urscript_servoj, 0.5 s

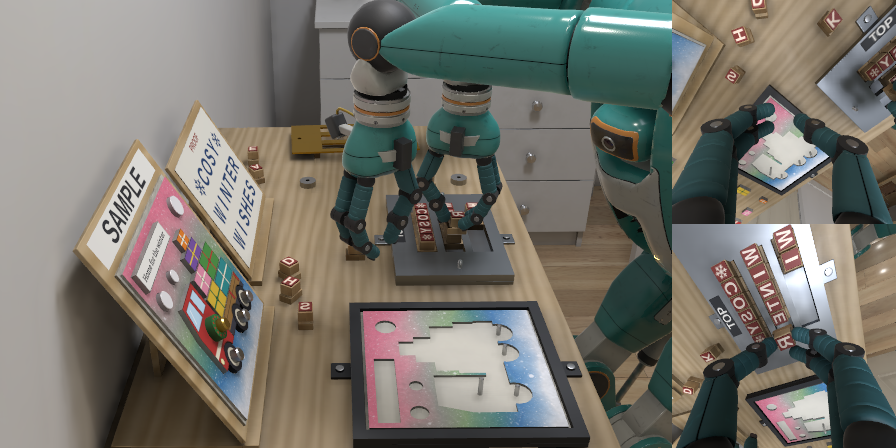R joints 123 23 -76 86 98 -90 -60, 433 113 919, 1 0 -100, -86 51 -1, 13, tips 0 -16 145, 12 16 147, -12 13 146. L joints 126 66 -92 88 -71 85 -106, 561 209 954, 0 -1 -100, -89 -46 0, 20, tips 0 19 145, 12 -18 147, -12 -18 147. Torso joints 397. Base. Camera 759 965 1408, -17 -86 -49, -98 20 -1
servoj([2.1447, 0.3998, -1.3263, 1.4997, 1.7073, -1.5699, -1.0410]) # right
rq_move(228) # right
set_thumb([0.000, -0.016, 0.145]) # right
set_index([0.012, 0.016, 0.147]) # right
set_middle([-0.012, 0.013, 0.146]) # right
servoj([2.1913, 1.1595, -1.6090, 1.5397, -1.2451, 1.4845, -1.8519]) # left
rq_move(214) # left
set_thumb([0.000, 0.019, 0.145]) # left
set_index([0.012, -0.018, 0.147]) # left
set_middle([-0.012, -0.018, 0.147]) # left
set_torso([0.397])
set_base([0.000, 0.000, 0.0000])

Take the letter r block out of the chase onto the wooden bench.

servoj([2.1502, 0.4994, -1.3170, 1.4633, 1.7424, -1.5926, -1.0534]) # right
rq_move(255) # right
set_thumb([0.000, -0.013, 0.144]) # right
set_index([0.012, 0.011, 0.145]) # right
servoj([2.1892, 1.1571, -1.6099, 1.5379, -1.2454, 1.4832, -1.8522]) # left
set_index([0.012, -0.018, 0.146]) # left
set_base([0.000, 0.000, -0.0001])
